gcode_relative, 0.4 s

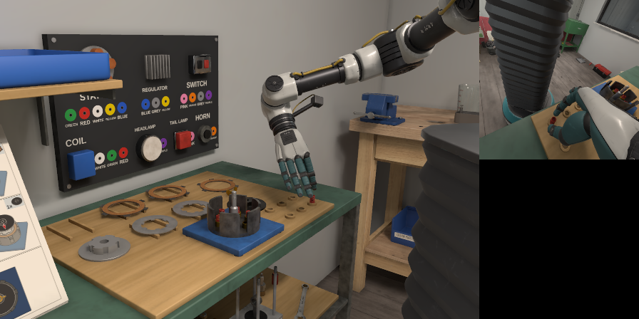R 218 -459 63, -34 7 -94, 13 99 3, 56, tips 19 31 125, 21 64 126, 4 139 114, -16 134 108, -35 118 91. Base. Camera 505 516 405, -11 -96 -27, -99 12 1

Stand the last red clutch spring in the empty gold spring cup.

G91 G1 X0.9 Y1.8 Z-3.2
